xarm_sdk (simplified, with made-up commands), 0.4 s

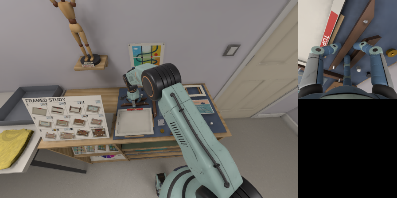R 551 279 31, -1 0 -100, 100 0 -1, 36, tips 0 -26 147, 23 13 147, -23 13 146. Base. Camera 43 205 737, 61 -4 -80, -7 -100 0
arm.set_servo_cartesian([551.1, 279.3, 30.9, -179.5, 0.0, 89.8])
arm.set_gripper_position(218)
arm.move_thumb(0.0, -26.4, 146.8)
arm.move_index(22.7, 12.9, 146.6)
arm.move_middle(-22.8, 12.6, 146.1)
base.move(0.0, 0.0, 0.0)

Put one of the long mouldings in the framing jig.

arm.set_servo_cartesian([551.0, 279.3, 30.6, -179.5, 0.0, 89.8])
arm.set_gripper_position(152)
arm.move_thumb(0.0, -23.4, 146.0)
arm.move_index(16.0, 9.6, 146.6)
arm.move_middle(-16.6, 9.5, 146.2)
